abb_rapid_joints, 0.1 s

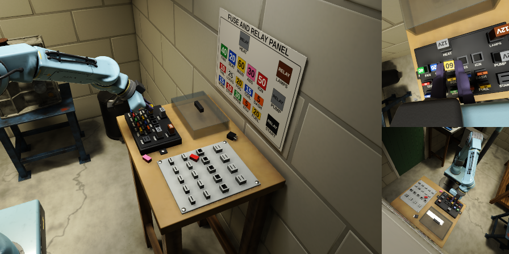R joints -29 23 0 97 -47 34 53, 612 241 948, 64 2 -77, -5 -100 -6, 14. Torso joints 353. Base. Camera 425 -567 1509, 31 71 -63, 92 -40 0
MoveAbsJ [-28.9,22.5,0.2,97.5,-46.6,33.6,53.2], vmax, fine, tool0;
g_MoveTo 13.6;
Set_torso [352.8];
Set_base [0.0,0.0,0.0];

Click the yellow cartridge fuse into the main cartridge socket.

MoveAbsJ [-35.0,23.4,-5.9,99.9,-55.6,28.6,61.9], vmax, fine, tool0;
g_MoveTo 0.0;
Set_base [0.2,0.0,0.0];
